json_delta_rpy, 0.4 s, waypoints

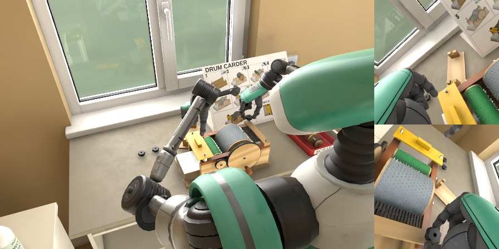R 604 -161 996, 1 -2 -100, 25 97 -1, 12, tips 16 28 124, 15 65 125, 7 45 63, -10 43 55, -22 42 50. L 542 72 1053, -1 3 -100, -100 -1 1, 35, tips 15 -12 124, 15 -81 125, 7 -43 74, -10 -41 66, -21 -39 60. Base. Camera -215 331 1655, 77 -22 -59, -31 -95 -5

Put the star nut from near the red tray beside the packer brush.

{"right": {"position": {"x": 0.4, "y": 0.0, "z": -2.5}, "grip": 0.00, "thumb": {"thumb_x": 0.4, "thumb_y": 10.9, "thumb_z": -2.9}, "index": {"index_x": 1.4, "index_y": -10.2, "index_z": -2.8}, "ring": {"ring_x": -0.3, "ring_y": -0.1, "ring_z": 0.1}, "little": {"little_x": 0.4, "little_y": 0.0, "little_z": 0.0}}, "left": {"grip": 0.37, "thumb": {"thumb_x": 0.2, "thumb_y": -0.4, "thumb_z": 0.0}, "index": {"index_x": 0.1, "index_y": 0.5, "index_z": 0.0}, "middle": {"middle_x": 0.0, "middle_y": 0.0, "middle_z": 0.1}, "ring": {"ring_x": -0.1, "ring_y": -0.2, "ring_z": -0.7}, "little": {"little_x": 0.3, "little_y": 0.1, "little_z": 0.0}}}
